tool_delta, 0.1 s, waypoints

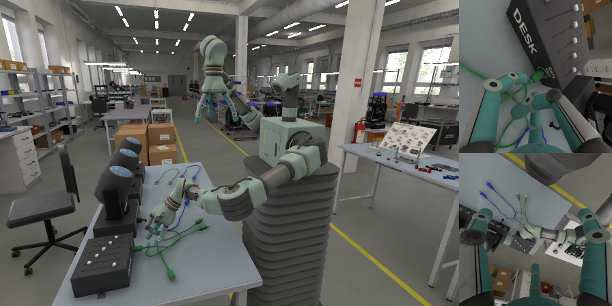R -56 129 895, 0 100 0, 28 0 -96, 142, tips 0 -82 147, 71 41 147, -71 41 147. L -310 574 764, -59 76 -25, -71 -65 -29, 36, tips 0 -28 102, 21 -13 147, -22 -13 146. Base. Camera 1505, 0 29 96, 100 -1 0

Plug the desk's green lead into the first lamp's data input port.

R501500500500500500500 L527486475500532462499t500500499i499499500m500500500 B500501500
